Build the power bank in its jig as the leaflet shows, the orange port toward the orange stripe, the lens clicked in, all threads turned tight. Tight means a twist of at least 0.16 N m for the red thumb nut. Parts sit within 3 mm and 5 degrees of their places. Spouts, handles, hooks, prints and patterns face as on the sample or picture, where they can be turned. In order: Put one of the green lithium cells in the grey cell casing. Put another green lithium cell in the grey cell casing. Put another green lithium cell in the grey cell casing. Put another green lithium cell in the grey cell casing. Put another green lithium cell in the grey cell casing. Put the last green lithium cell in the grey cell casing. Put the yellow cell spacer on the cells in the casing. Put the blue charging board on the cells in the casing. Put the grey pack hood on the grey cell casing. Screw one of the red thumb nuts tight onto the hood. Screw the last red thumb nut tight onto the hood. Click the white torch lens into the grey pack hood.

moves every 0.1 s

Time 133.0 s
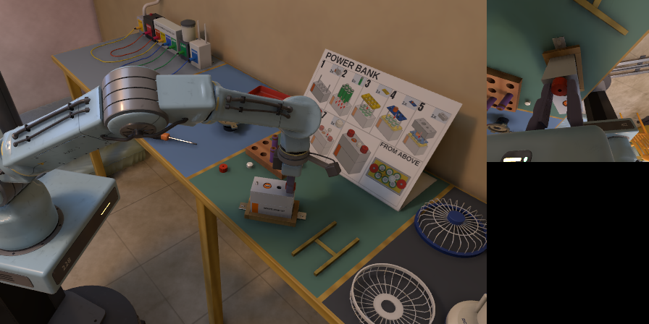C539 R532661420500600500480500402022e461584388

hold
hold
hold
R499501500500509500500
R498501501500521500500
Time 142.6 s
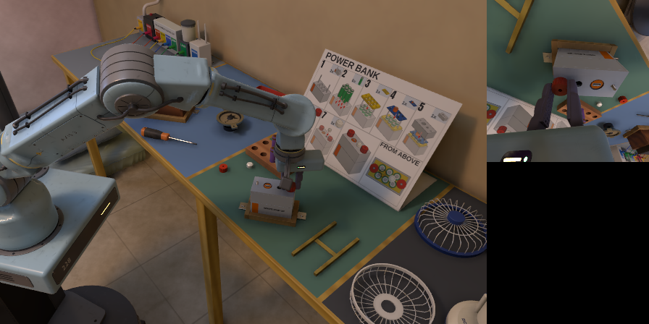C539 R530661422501600501400501493021e458578397

R501502505500553501500
R501502505500554500500
R502502505500555500500
R504502504500556501500
R505502503500556501500
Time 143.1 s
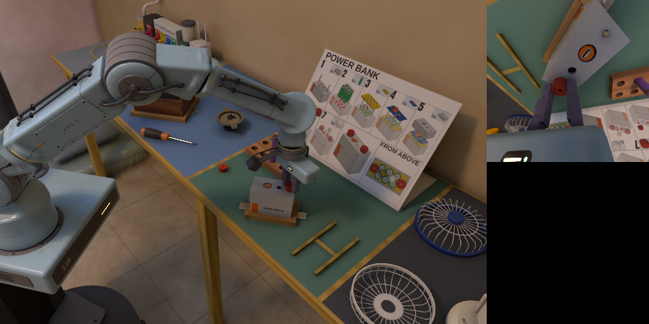C539 R531661425501600500450500587021e458578406

R505502502500556500500
R505502501500557500500
R505502500500558501500
R505502499500559501500
R505502498500558500500
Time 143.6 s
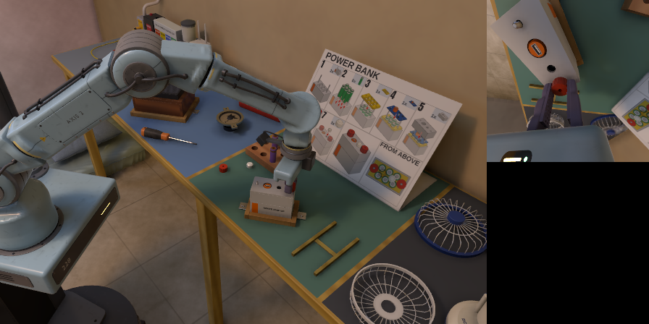C539 R534661425500600500553500585021e459579415

R504502497500558500500
R503502496500559500500
R502502496500559500500
R501502495500558500500
R500502495500558500500
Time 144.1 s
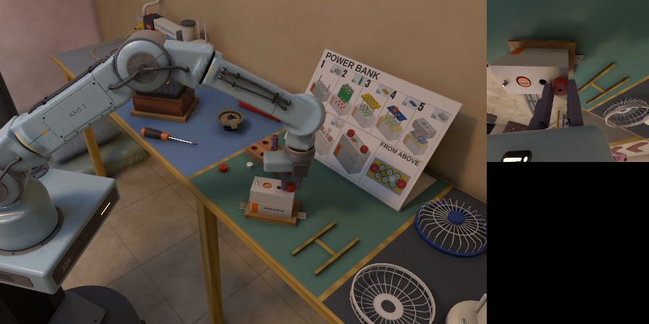C539 R535661422500600500600500492021e459581422

R499502495500559500500
R497502496500559500500
R496502497500559500500
R496502497500559500500
R495502498500558500500
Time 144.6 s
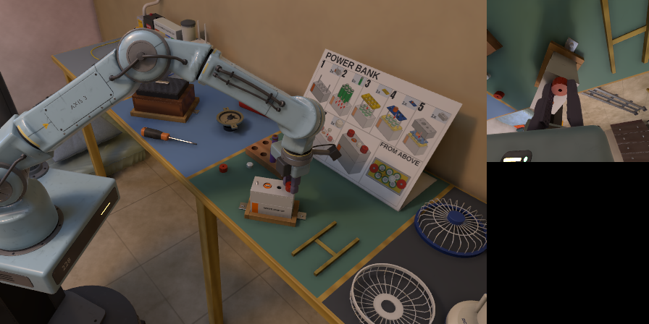C539 R533662420500600501537501407021e458582431

R495502500500558500500
R495502501499554500500
R496502501500543500500
R498502501500528500500e499509516
R499502501500514500500
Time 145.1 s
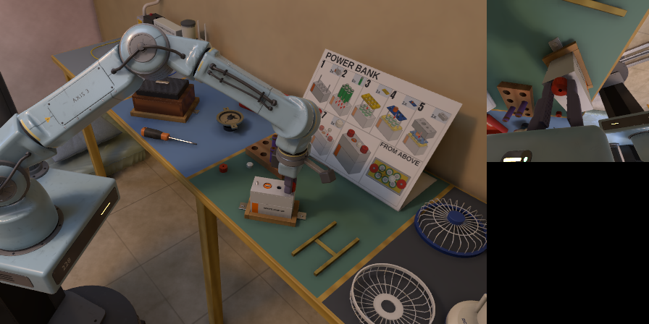C539 R531662420500600501454501411021e456586440

hold
R500502500500500500500
hold
R500502500500499500510
hold
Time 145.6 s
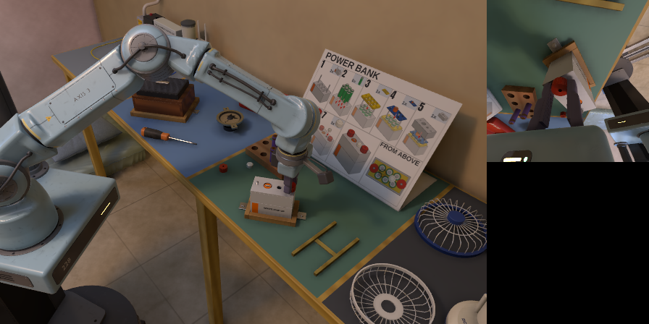C539 R531662420500600501450501413025e456586441

hold
hold
R500500500500496500500
R501499497500485500500
R502499495500471500500
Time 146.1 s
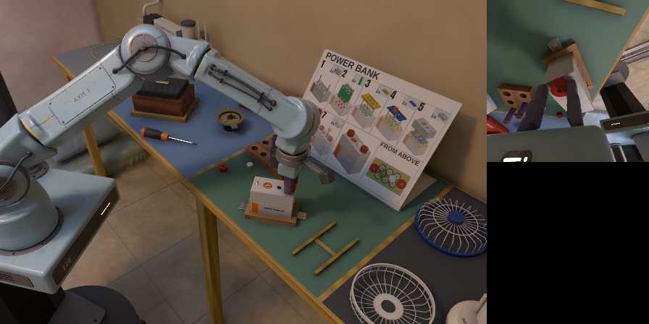C539 R531662420500600501455501411031e456586440

R504499496500457500500
R506500499500449500500
R507500501500445500500
R507500502500444500500
R507500504500444500500
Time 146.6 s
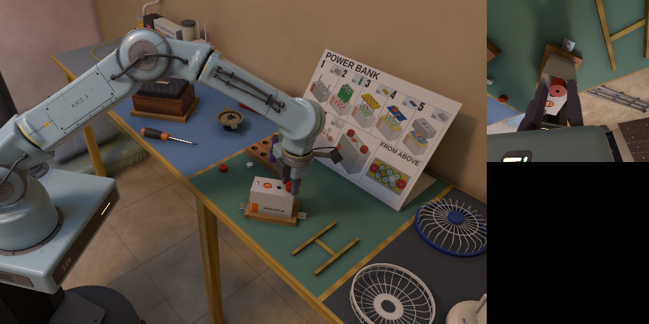C539 R534662419500600501550500413031e458583431

R506500505500445500500
R504500506500445500500
R503499507500445500500
R501500507500444500500
R500501507500444500500
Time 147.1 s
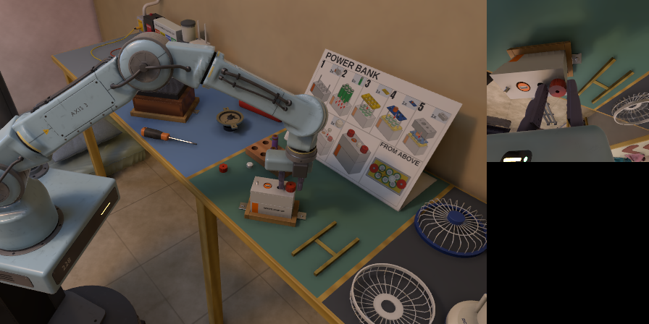C539 R536662423500600501600500500031e460582423

R498500507500444500500
R497500507500444500500
R496500506500445500500
R495500505500445500500
R493500503500444500500
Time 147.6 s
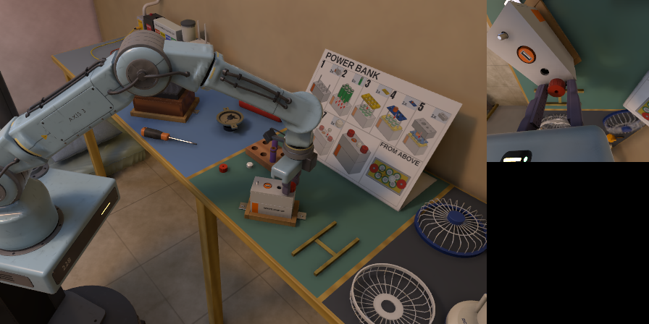C539 R535662426500600501550499586031e459580416

R492500502500444500500
R492500501500444500500
R493499499500445500500
R493500498500444500500
R494500496500444500500
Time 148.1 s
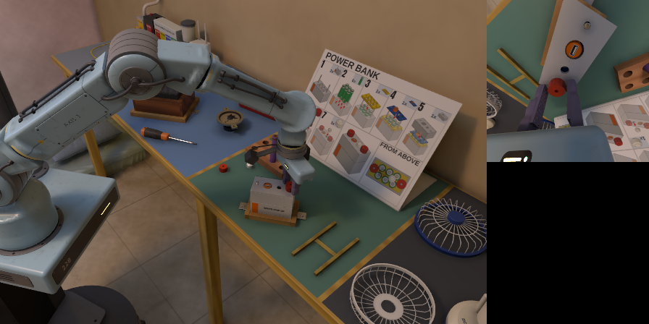C539 R531661426500600501450500587031e458577408

R495500495500444500500
R496500494500445500500
R497500494500446500500
R499500493500447500500
R500500492501446500500
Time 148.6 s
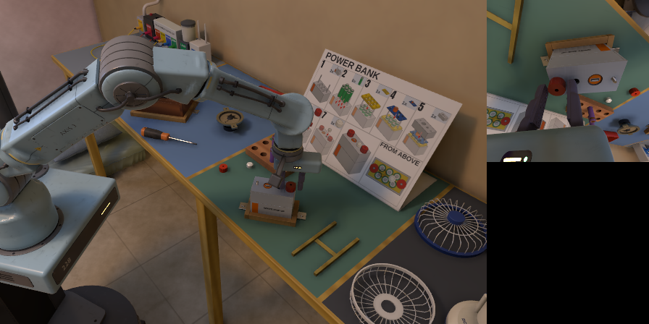C539 R529661423500600500400500502031e458577399

R501501493501447500500
R503500494500448500500
R505500496500450500500
R505500497500458500500
R504500500500468500487
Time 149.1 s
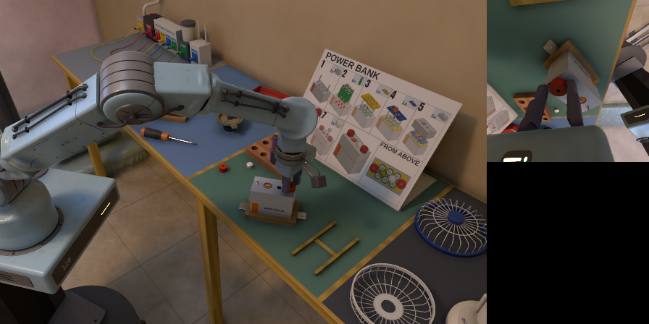C539 R531661420500600500438500421031e459580392

R503500501500482500500
R502500500500494500500
hold
R500500500500500500493
hold
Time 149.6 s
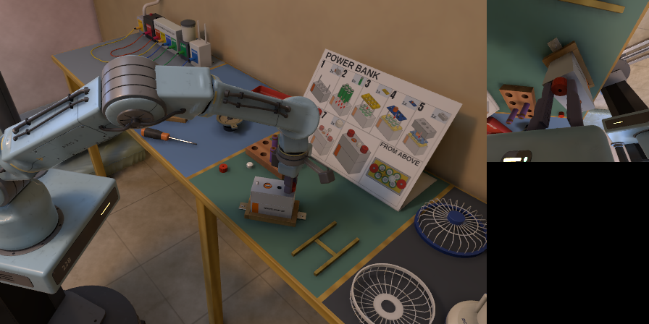C539 R531661420500600500452500412021e460581392

R500500500500502500500
R499500501500511500500
R498501501500522500500
R497501502500536500500e497493512
R497501503500546500500
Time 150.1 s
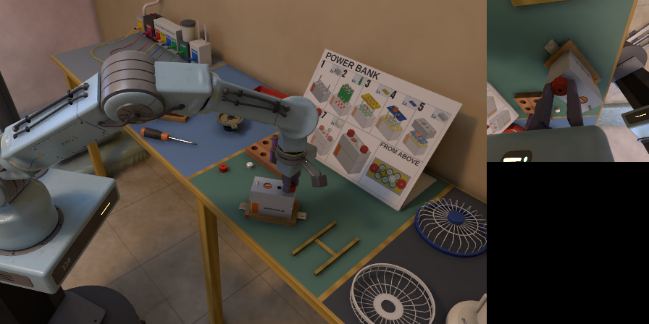C539 R531661420500600501427501432021e459580394

R497501504500551500500
R498501505500552500500
R499502505500554500500
R500502506500555500500
R501502505500555500500
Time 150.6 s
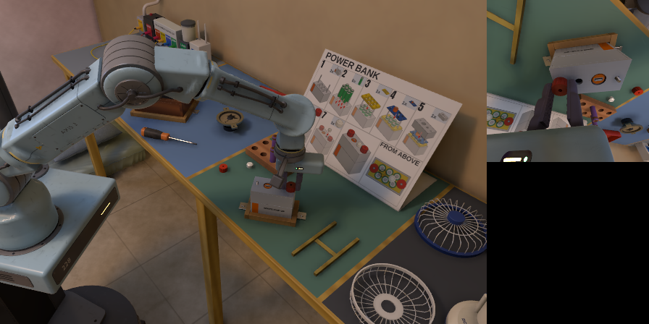C539 R530661423500600501403500524021e458577403

R501502505500555500500
R502502505500556500500
R504502504500556500500
R505502503500556500500
R505502502500555500500
